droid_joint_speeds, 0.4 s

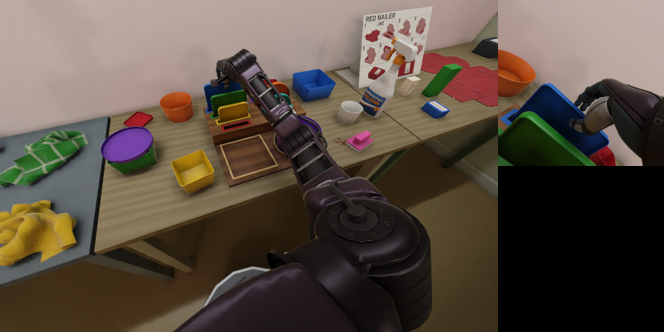R joints 52 37 -20 77 23 -62 19, 684 -347 162, 40 -12 -91, 90 -17 41, 23, tips 12 21 104, 20 57 105, 5 57 105, -8 35 53, -18 34 46. Torso joints 578. Base. Head -36 53. Camera 111 -46 510, 48 -35 -80, -59 -81 0

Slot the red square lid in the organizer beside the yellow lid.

[0.01, 0.03, 0.01, 0.10, 0.01, -0.10, 0.02, 0.71, 0.000, 0.000, 0.000, 0.000, 0.000, 0.000, 0.000, 0.000, 0.000, 0.000, 0.000, 0.003, 0.001, -0.001, 0.003, 0.000, 0.000, 0.000, 0.000, 0.00, 0.00]
